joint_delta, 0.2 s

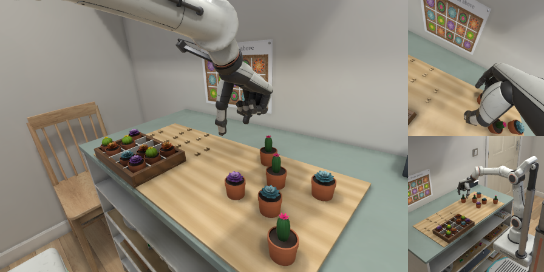R joints 8 6 101 10 45 -26, 671 3 148, 0 20 -98, 100 -3 -1, 52, tips 21 16 177, 21 116 178, 9 62 105, -14 58 94, -31 55 84. Torso joints 349. Base. Camera 201 -396 375, 61 70 -39, 72 -68 -10

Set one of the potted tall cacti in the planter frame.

R526547454494478559499t500501500i500500500m500500500r500500500l501500500 B500500500
